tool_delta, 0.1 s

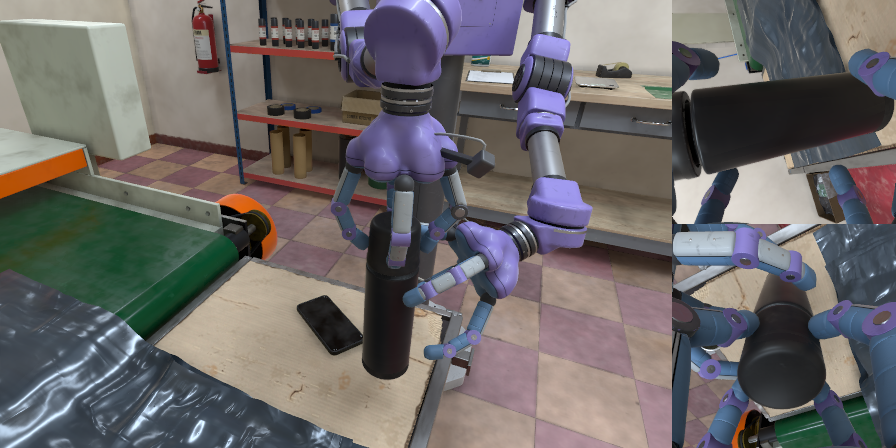R 83 304 501, 0 100 0, -100 0 6, 65, tips 0 -43 177, 41 2 177, -3 42 177, -44 -3 178. L 112 414 511, -89 37 -28, 3 65 76, 148, tips 0 84 178, 84 0 179, 0 -84 179, -84 0 179. Camera 619, 0 49 87, 100 -1 0

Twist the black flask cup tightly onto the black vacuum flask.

R499520510500500500485t501528486i463495480m500462481r543503476 L498506470501500500501t500500500i500500500m500500500r500500500
